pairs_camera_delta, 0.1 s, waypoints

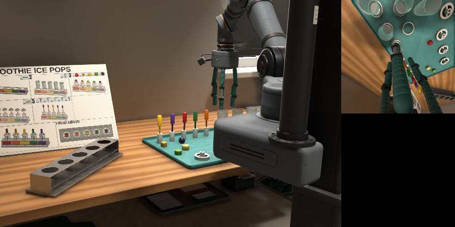R 198 -39 1587, -2 98 22, 71 17 -69, 62. Base. Camera 445, 2 -97 -23

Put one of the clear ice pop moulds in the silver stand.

position x=+1 y=+23 z=+7 | base forward=+0 left=+0 turn_left=+0.0
